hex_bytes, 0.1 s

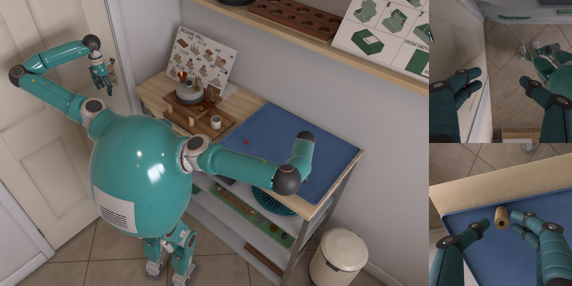R 336 1134 867, 0 100 0, -63 0 77, 32, tips 0 -25 145, 12 24 147, -12 24 147. L -509 957 1250, 0 100 -1, 70 0 -71, 59, tips 0 39 145, 12 -37 146, -12 -38 146. Base. Camera 1198, 0 73 69, 100 0 0

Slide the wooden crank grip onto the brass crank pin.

7FE7FC81E800800800BEF80080080080080080080080080080080080080080080085F800800800800800800800800800800800800
